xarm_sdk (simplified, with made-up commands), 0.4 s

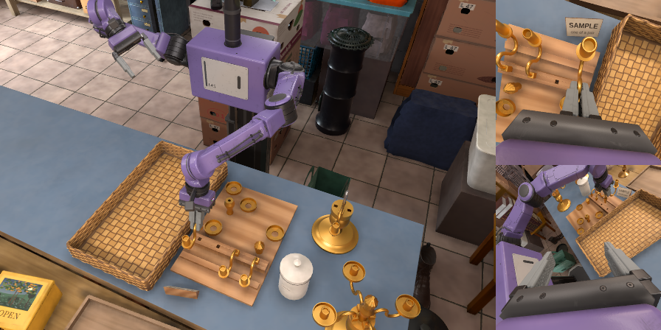R 400 -153 434, 16 74 -66, 88 -41 -24, 94. L 716 187 147, 27 3 -96, 9 -100 -1, 9. Base. Camera 1272 596 1101, -64 -28 -72, -40 92 1
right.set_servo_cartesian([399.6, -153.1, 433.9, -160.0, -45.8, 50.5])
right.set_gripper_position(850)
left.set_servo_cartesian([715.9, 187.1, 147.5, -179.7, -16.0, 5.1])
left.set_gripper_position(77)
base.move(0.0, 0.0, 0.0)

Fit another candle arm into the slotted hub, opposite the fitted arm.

right.set_servo_cartesian([399.2, -152.6, 434.0, -160.1, -45.8, 50.5])
left.set_servo_cartesian([686.5, 230.8, 170.7, -179.7, -16.4, 25.8])
left.set_gripper_position(0)
